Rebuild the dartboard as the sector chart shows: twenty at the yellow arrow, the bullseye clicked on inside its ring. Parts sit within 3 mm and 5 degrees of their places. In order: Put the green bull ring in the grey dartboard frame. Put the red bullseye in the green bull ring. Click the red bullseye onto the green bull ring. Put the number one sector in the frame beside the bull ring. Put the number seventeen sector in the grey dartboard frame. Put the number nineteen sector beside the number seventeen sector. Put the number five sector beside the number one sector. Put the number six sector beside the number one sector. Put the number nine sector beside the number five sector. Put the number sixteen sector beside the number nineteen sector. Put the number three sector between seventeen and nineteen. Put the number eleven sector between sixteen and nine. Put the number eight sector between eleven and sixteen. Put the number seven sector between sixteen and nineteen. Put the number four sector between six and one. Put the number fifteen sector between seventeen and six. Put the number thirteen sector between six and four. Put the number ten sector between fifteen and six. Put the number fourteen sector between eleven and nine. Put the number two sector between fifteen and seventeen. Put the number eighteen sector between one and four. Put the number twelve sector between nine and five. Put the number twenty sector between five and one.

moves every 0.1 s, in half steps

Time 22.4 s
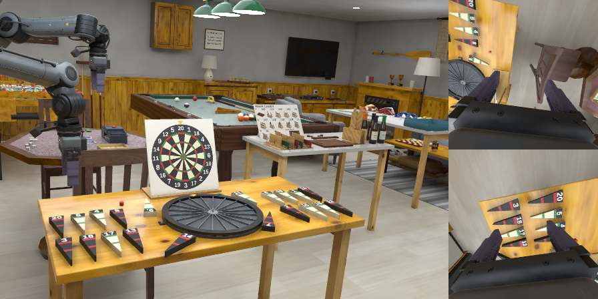C513 R394597537500600500453500588094e349506483 L379545661500600500453500588094e303490651

hold
R500494500 L500496500
R500482500e500482500 L500482500e500482500
R500466500e500464500 L500466500e501464502
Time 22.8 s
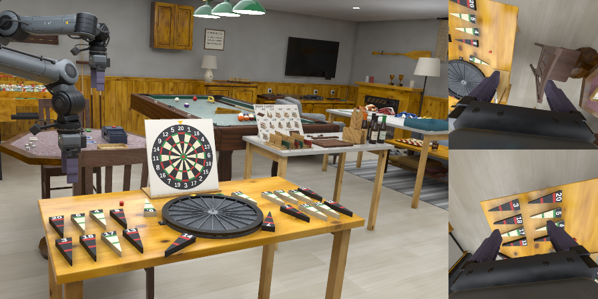C513 R394594537500600500453500588094e349505483 L378542661500600500453500588094e303489651

R503454501e500456500 L503452501e499456498
R500448500e498454501 L500448500e499456487
R500450500e498456501 L500450500e499458492
R500458500e500458500 L500458500e500460500
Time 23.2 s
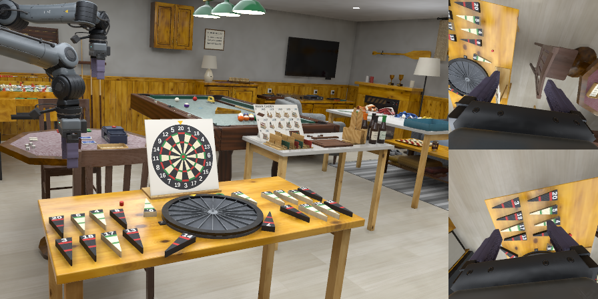C513 R394583537500600500453500588094e348495483 L379531661500600500453500588094e303479649

R500464500e500460500 L500462500e501460502
R500464500e500460500 L500462500e501460502
R500470500e502464499 L500470500e502462510
R500484500e504478498 L500486500e501476513
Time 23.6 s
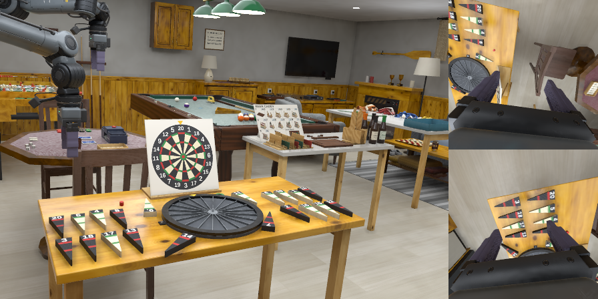C513 R394576537500600500453500588094e349486483 L379523661500600500453500588094e303470650

hold
hold
hold
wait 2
B501501498
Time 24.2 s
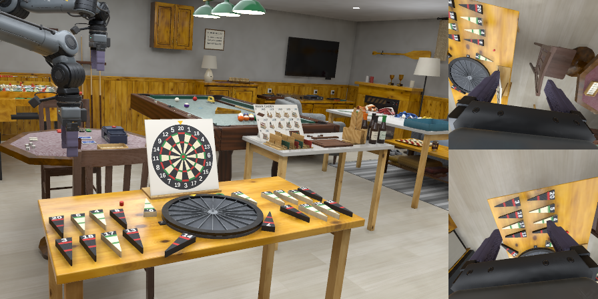C513 R394576537500600500453500588094e349486483 L379524661500600500453500588094e303469651

B504504495
B507508490
B510512485
B514516481
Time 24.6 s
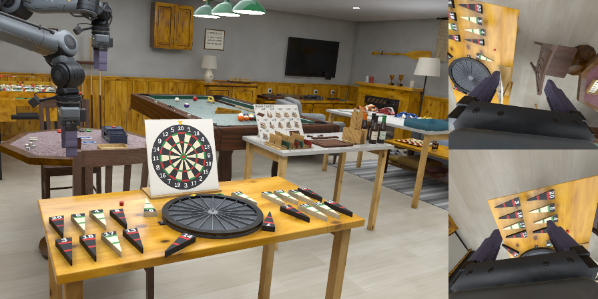C513 R394576537500600500456500590094e347486485 L382524661500600500456500590094e306469654

B517520477
B520523473
B523525468
B526528464
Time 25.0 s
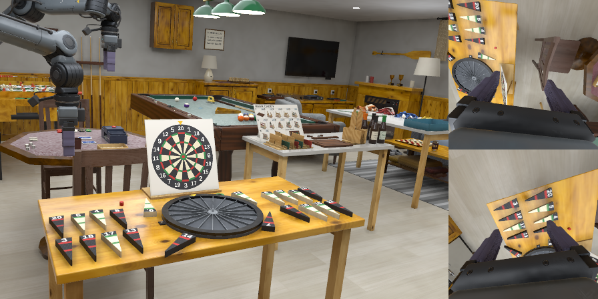C513 R393576539500600500464500593094e341486490 L391524664500600500463500593094e315469662

B529532461
B532535458
B534537454
B536539450
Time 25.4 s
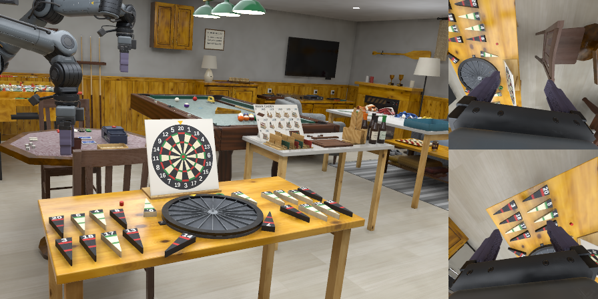C513 R391576542500600500476500597094e334486500 L405524666500600500476500597094e330469674

B539541447
B542544445
B543546443
B545547440
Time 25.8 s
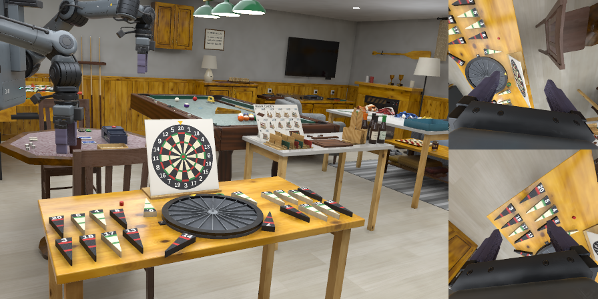C513 R389576545500600500493500600094e326486514 L424524665500600500493500600094e351469686

B547549438
L501498498 B548550436
B549551435
B550552434
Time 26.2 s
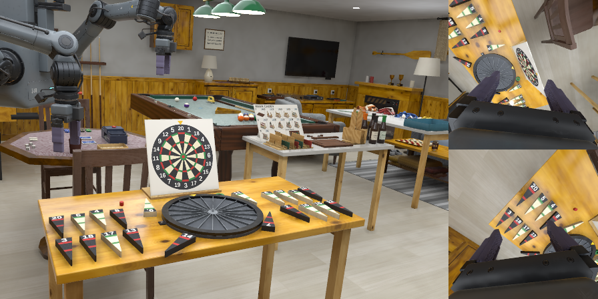C513 R388576550500600500512500599094e320486531 L446524660500600500512500599094e378469695

B550552433
B551553432
B551553432
B551553432
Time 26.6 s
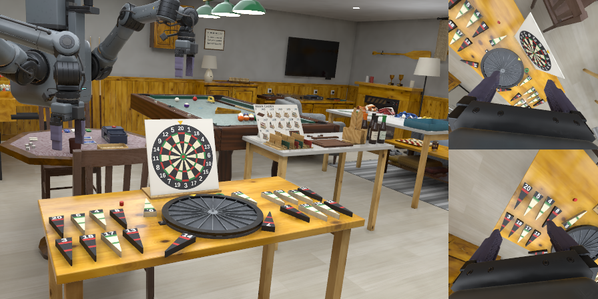C513 R388576554500600500533500594094e317486550 L467524650500600500533500595094e409469698

B550552433
B550552434
B550552434
B549551436
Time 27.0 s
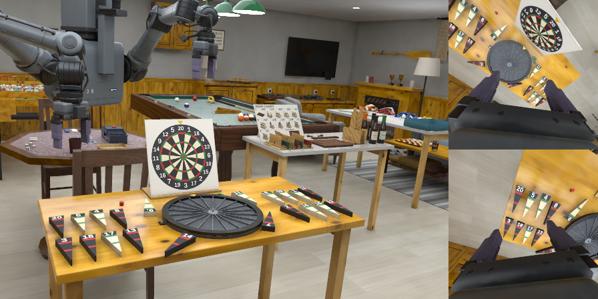C513 R389576559500600500551500586094e319486569 L486524636500600500551500586094e438469696

B547549438
B545548439
B544546441
B542545443
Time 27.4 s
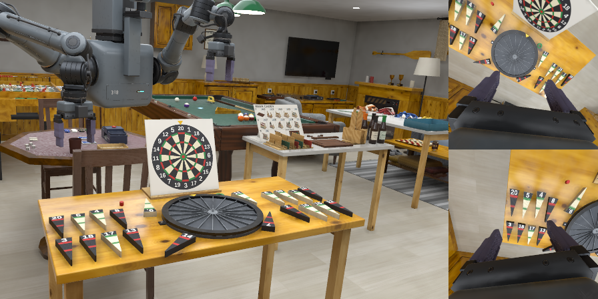C513 R390576563500600500567500575094e323486586 L500524621500600500567500575094e465469688

B540543446
B538540449
B535538453
B532535456
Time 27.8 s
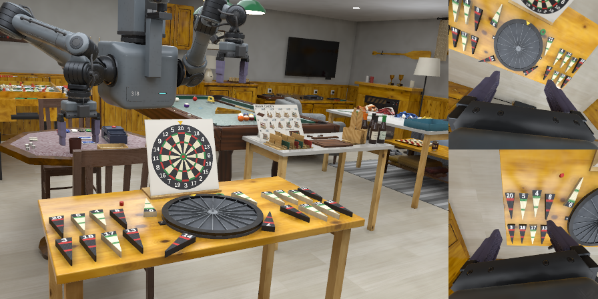C513 R392576566500600500578500563094e330486600 L510524606500600500578500563094e485469678

B530533459
B527530463
B524527467
B521523471
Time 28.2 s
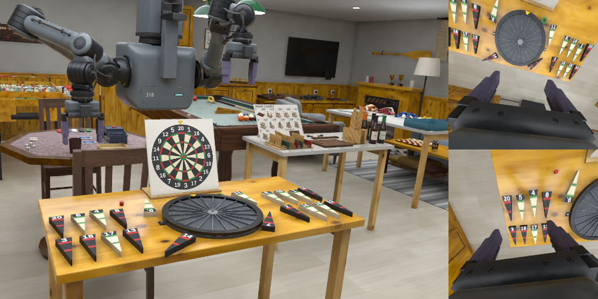C513 R394576568500600500584500554094e336486609 L516524594500600500584500554094e500469668

B519520475
B515517479
B512514483
B509510488
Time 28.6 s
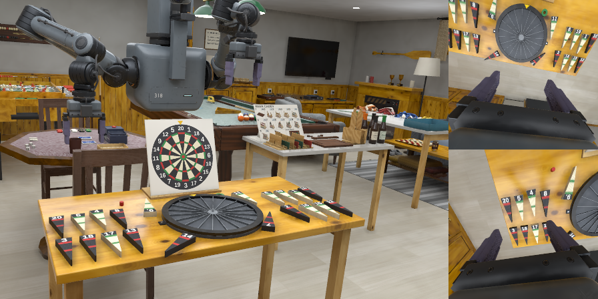C513 R395576569500600500588500548094e340486614 L518524587500600500588500548094e507469662

B505506492
hold
hold
hold
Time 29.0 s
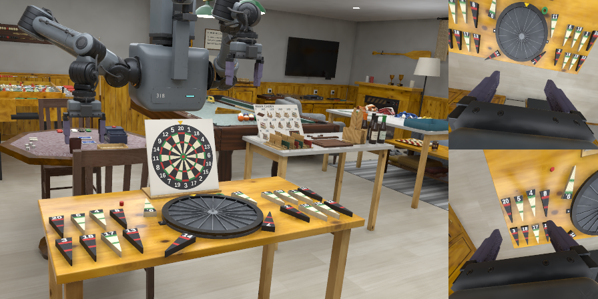C513 R395576569500600500589500547094e340486615 L518524585500600500588500547094e508469660

hold
E501500
E515504
E543513
E577523
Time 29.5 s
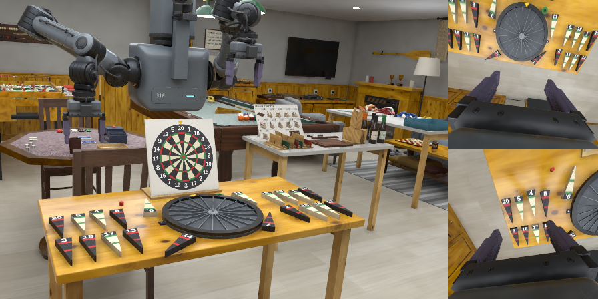C513 R395576569500600500588500547094e340486615 L518524585500600500588500547094e508469660

E606532
E624537
E627537
E614533
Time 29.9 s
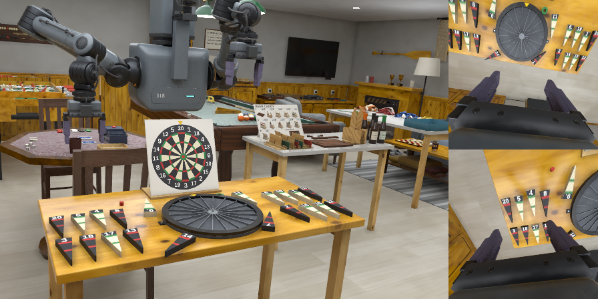C513 R395576569500600500588500547094e341486615 L518524585500600500588500547094e508469660

E587526
E552516
hold
hold
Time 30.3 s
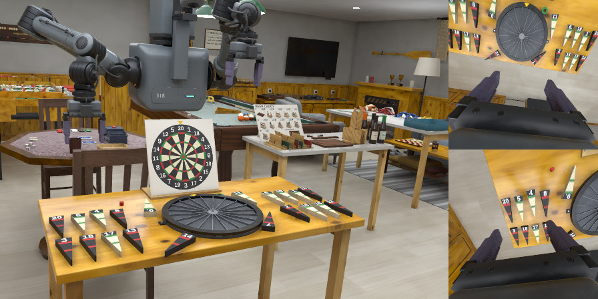C513 R395576569500600500588500547094e341486615 L518524585500600500588500547094e508469660

hold
hold
hold
hold
R498504508499496497460 L499502506500502500460
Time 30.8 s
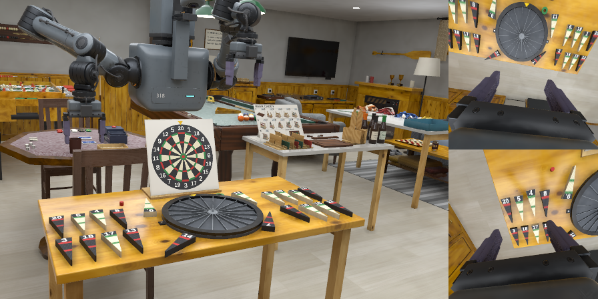C513 R395576570500600500588500547094e341486615 L518524585500600500589500546094e508469660

R499508520499490493460e477508518 L498506517500504500500
R502518535498482486460e459522531 L498516530500510500500
R508528542498476479460e441556537 L494524542500514500500e579470547
R523542539497468471460e434592531 L491540556500518500500e584470559
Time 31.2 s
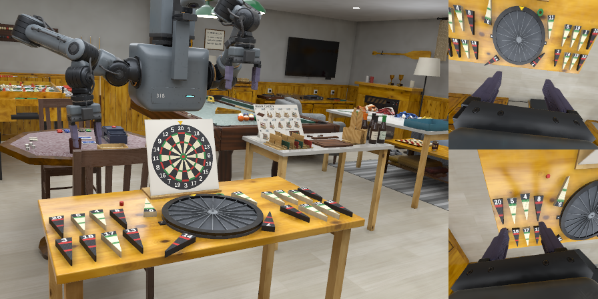C513 R396581577513599500579489560056e332492621 L517528593500600500592500539078e521465667

R540552532495458466468e450588524 L488556568500522500500e589478559
R552566531499450468500e479558502 L488572572500524500500e590498548
R554572535501444476500e504536479 L488582572499524502500e585514537
R549564532502448483500e520508465 L490594571501524503500
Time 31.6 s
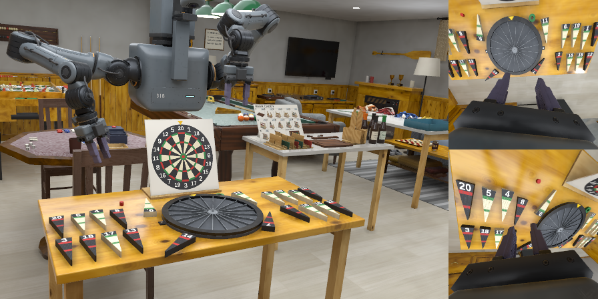C513 R407596585533594509547475585031e326507621 L514545608500600499598500522054e540464678

R544546525499456488500 L489602573502524501500e574540513
R544532516495462493500 L488608572502524501500e565548504
R546524515492462494500 L488614571500522500500e554548501
R553520520487456495500 L490622571500522500500e544548493
